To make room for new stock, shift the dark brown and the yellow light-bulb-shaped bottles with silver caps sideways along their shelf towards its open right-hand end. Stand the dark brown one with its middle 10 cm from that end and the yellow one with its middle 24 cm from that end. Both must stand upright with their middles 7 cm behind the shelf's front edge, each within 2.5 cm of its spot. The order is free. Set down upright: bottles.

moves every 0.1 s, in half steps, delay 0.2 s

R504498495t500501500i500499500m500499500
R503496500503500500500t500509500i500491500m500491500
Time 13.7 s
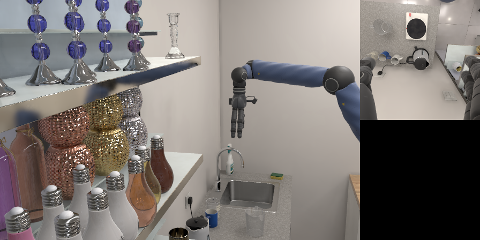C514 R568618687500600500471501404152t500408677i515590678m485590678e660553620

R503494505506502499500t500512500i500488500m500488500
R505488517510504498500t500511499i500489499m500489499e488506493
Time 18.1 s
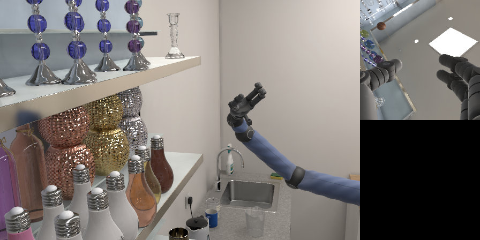C514 R566564611506448415589465528063t500456677i515542678m485542678e650684708

R454516398540528479500e510408503
R450518406541528481500e510398500
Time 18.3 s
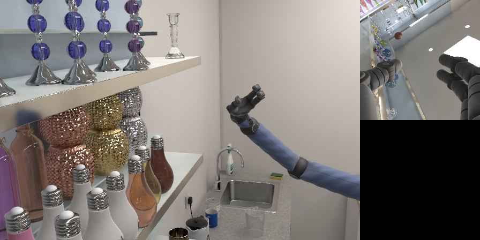C514 R561566600494460408588455514064t500456677i515542678m485542678e652674709

R452514413539528483500e512382494
R453514415538530485500
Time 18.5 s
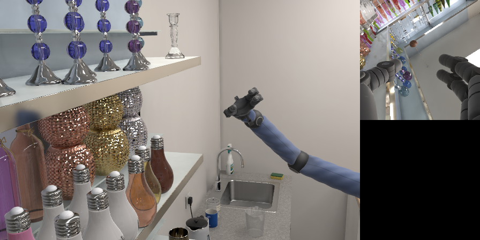C514 R555568590483474405586448499064t500456677i515542678m485542678e651664709

R450514416540530486500
R445516415541532487500
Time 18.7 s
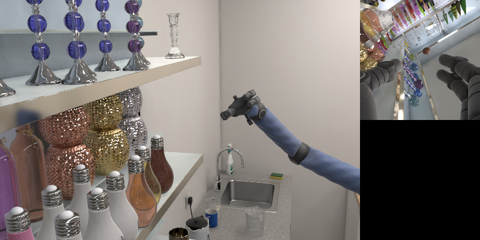C514 R550571582474487404582445485064t500456677i515542678m485542678e652652707

R443520418543534488500
R443520418544534490500e491360438
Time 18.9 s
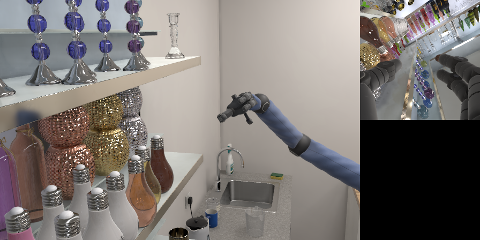C514 R543573573464502407577444469064t500456677i515542678m485542678e650639703

R443520415546536491500e489352422
R443522415548538492500e485352403
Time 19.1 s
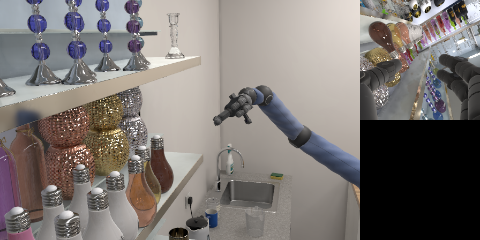C514 R537576565454517413571448452064t500456677i515542678m485542678e648625696

R441524414549540493500e479352383
R441524417549540496500e479358367
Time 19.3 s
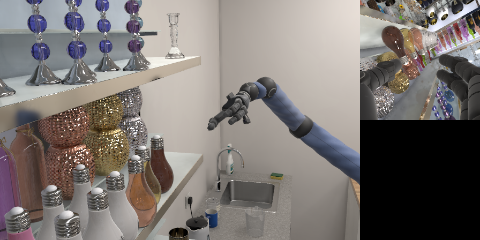C514 R530580557445532423563455436064t500456677i515542678m485542678e646610687

R443524421548540498500e480368356
R451524430544538500500e483388355
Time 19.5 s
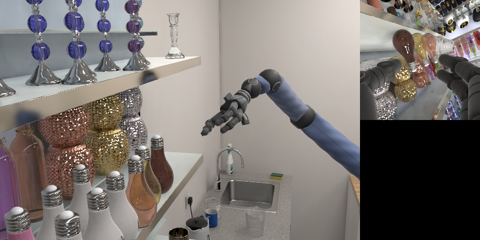C514 R523583548436545438552466422064t500456677i515542678m485542678e644595673

R457520439540534501500e485406359
R466516452533528504500e487430376
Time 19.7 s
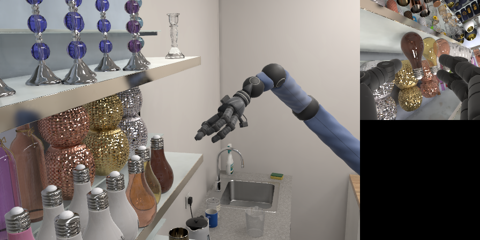C514 R518586541430554454542479411064t500456677i515542678m485542678e642583658

R476512463526522503500e490450397
R484510475517516501500
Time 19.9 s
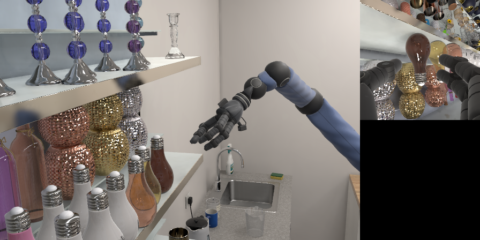C514 R513589536425558468533491406064t500456677i515542678m485542678e641576644

R491504482512510502500
R496500489506506502500
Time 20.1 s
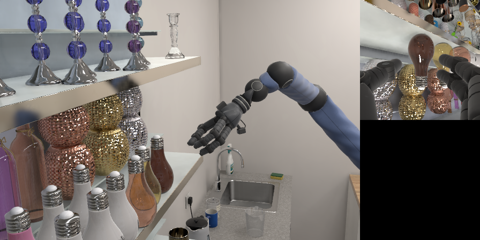C514 R511590534424560477527497404064t500456677i515542678m485542678e640572636

R501498493
hold
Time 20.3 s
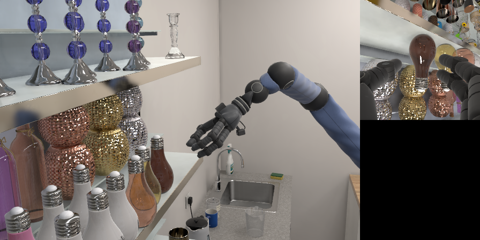C514 R511591533423560480525500403064t500456677i515542678m485542678e640571633

hold
R502498494
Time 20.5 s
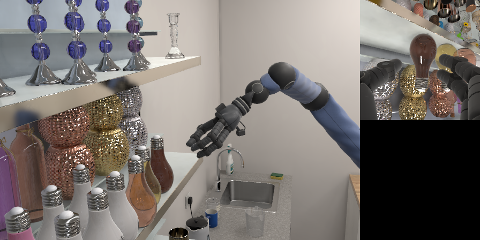C514 R511591533423560480525500403064t500456677i515542678m485542678e640571633

hold
R503498493
R505496491
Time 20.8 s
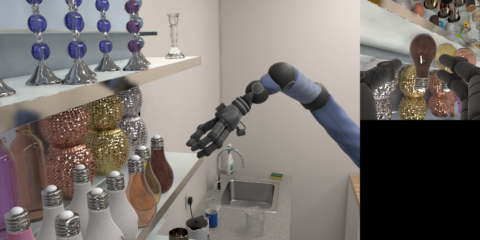C514 R511591533423560480525500403064t500456677i515542678m485542678e640570633

hold
hold
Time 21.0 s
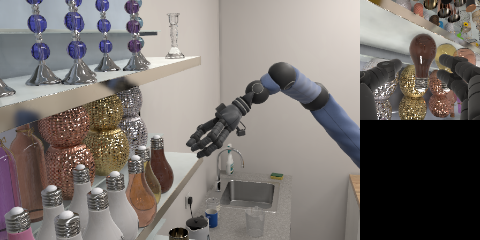C514 R511591533423560480525500403064t500456677i515542678m485542678e640570633

hold
R493498492t500501500i500499500m500499500
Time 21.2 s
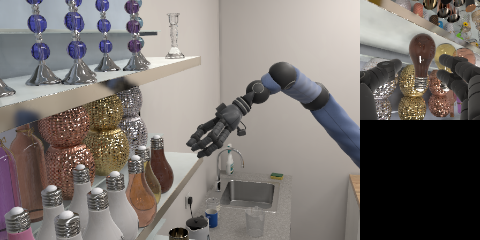C514 R511590532422560480525500403064t500456677i515542678m485542678e640570632

R483498486t500507499i500495500m500495500
R465498480t500503500i500497500m500497500
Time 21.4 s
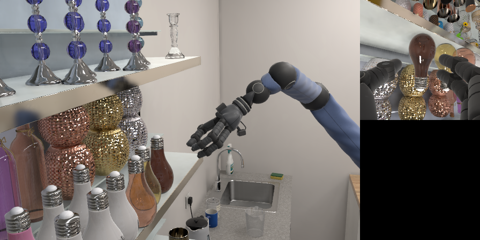C514 R510590532422560480525500403063t500456677i515542678m485542678e640570632

R452498474t500507499i500495499m500495499
R437498470t500514497i500489498m500488498
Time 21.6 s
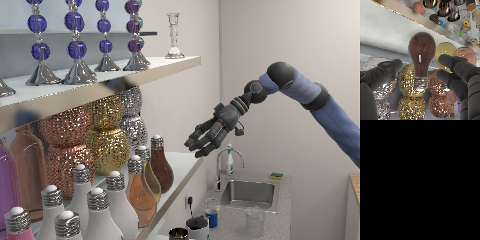C514 R507590531423560480525500403057t500460676i515540678m485540678e637571629

R431498470t500499500i500500501m500500501
R433498474i500503501m500503501e466512447
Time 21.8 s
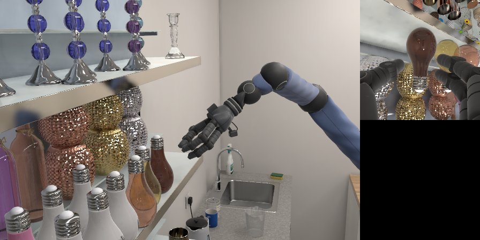C514 R500590528423560480525500403048t500465675i515536677m485536677e634572624

R444500480i500505501
R457498486
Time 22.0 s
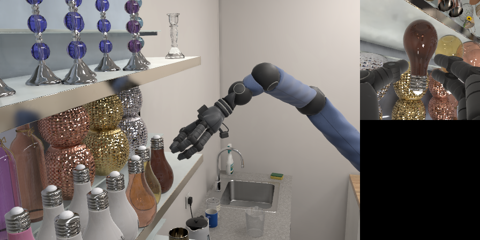C514 R492591525423561480525500403050t500463676i515536678m485536678e630573617

R466498488
R478498490
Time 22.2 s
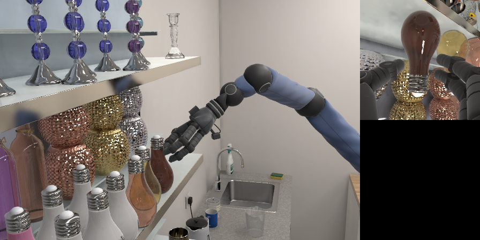C514 R487591524423561480525500403055t500460676i515538678m485538678e628574613

R489500491
R497498495
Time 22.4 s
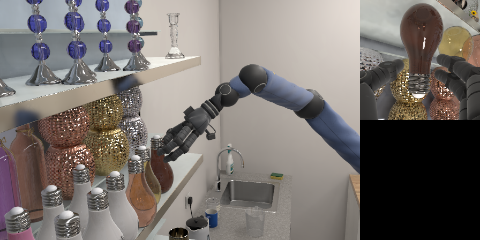C514 R484591523423560480525500403056t500460676i515538678m485538678e627575611

hold
hold
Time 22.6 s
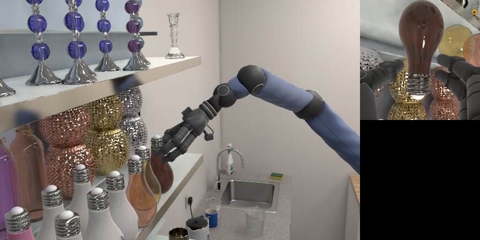C514 R483591523423560480525500403056t500460676i515538678m485539678e626575610

hold
R501498496
Rt500504500i500495500m500495500
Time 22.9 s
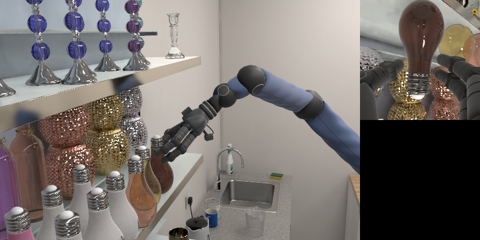C514 R483591523423560480525500403056t500460676i515538678m485539678e626575610

hold
Rt500504500i500495500m500495500
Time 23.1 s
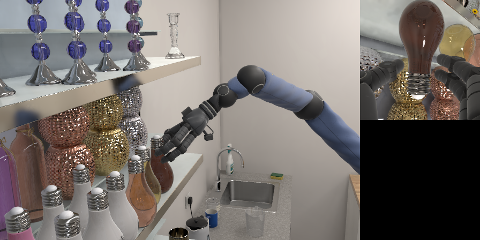C514 R483591523423560480525500403054t500461676i515538678m485538678e626575610

Rt500504500i500495500m500495500
Rt500504500i500495500m500495500
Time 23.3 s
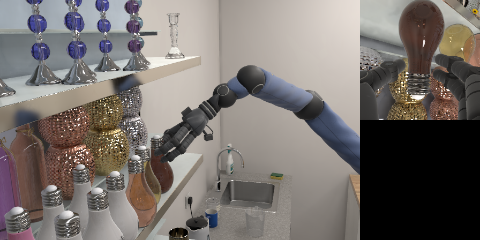C514 R483591523423560480525500403048t500464676i515534678m485534678e626575610

Rt500504500i500495500m500495500
Rt500504500i500495500m500495500
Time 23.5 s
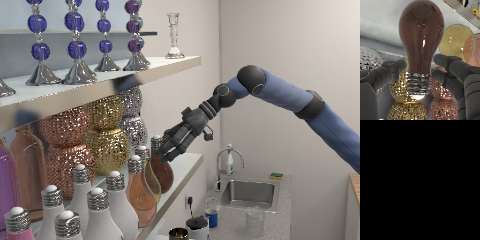C514 R483591523423560480525500403042t500466676i515531678m485531678e626575610

Rt500499500i500499500m500495500
Rt500500501m500499500
